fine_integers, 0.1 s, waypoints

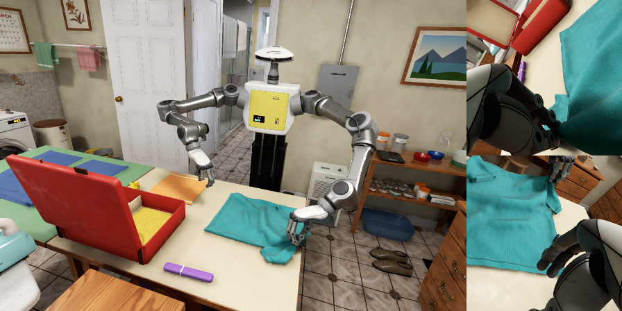R 624 -168 954, 0 0 -100, 51 86 0, 49, tips 13 18 134, 25 83 135, 7 83 135, -11 43 71. L 785 253 893, 28 -9 -96, -26 95 -16, 0, tips 17 -41 136, 28 -55 136, 6 -56 137, -11 -51 131. Base. Camera 1495 225 1497, -88 -27 -40, -31 95 4
62424,-16833,95355,8250,30281,55,4879,1332,1823,13350,2521,8338,13490,714,8307,13537,-1071,4338,7126,78522,25271,89331,-4045,28381,-1874,0,1678,-4062,13552,2815,-5488,13596,618,-5602,13659,-1105,-5119,13128,0,0,0

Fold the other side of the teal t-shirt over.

62423,-16818,95353,8379,30232,53,4927,1335,1830,13352,2555,8296,13543,637,8296,13487,-1072,4337,7135,78567,25565,88685,-4060,28375,-1862,84,1977,-6551,12639,2208,-4084,12998,597,-4780,13190,-1106,-5113,13129,52,2,0
